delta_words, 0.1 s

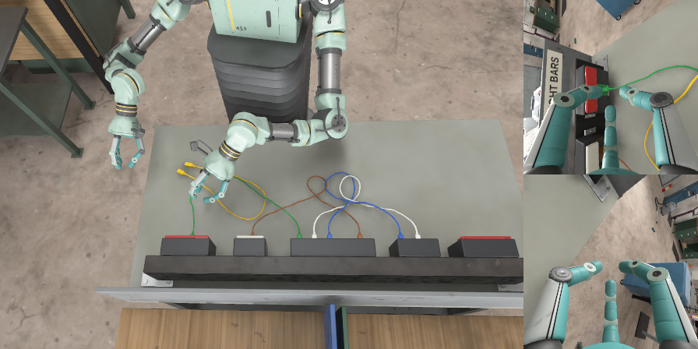R -502 993 519, -21 63 -75, -92 -39 -7, 29, tips 0 -23 147, 19 11 147, -20 11 147. L -254 993 409, -61 60 -52, -34 40 85, 30, tips 0 23 146, 20 -11 147, -19 -11 147. Base. Camera 1988, -7 90 42, 100 7 0

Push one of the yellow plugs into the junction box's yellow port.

R right 0t500500500i500500500m500501500 L left 15 down 17 away 25 cw 12 open 1t500500500i500500500m500500500 B500500500
